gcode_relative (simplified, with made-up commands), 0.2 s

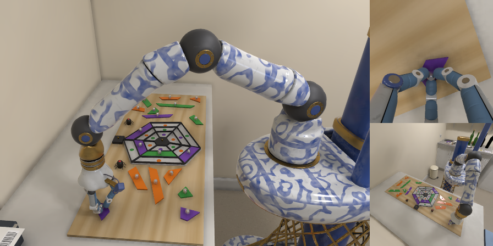R 627 8 32, 0 0 -100, 97 25 0, 10, tips 0 -13 147, 10 6 148, -11 6 147. Base. Camera 521 655 675, -17 -84 -51, -98 19 2

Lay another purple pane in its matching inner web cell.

G91 G1 X0.0 Y0.2 Z5.1 A0.0 B0.0 C0.0 S0.0
M100 (thumb) 0.0 7.5 -2.4
M100 (index) -8.4 -4.2 -3.7
M100 (middle) 2.8 -2.3 -3.3
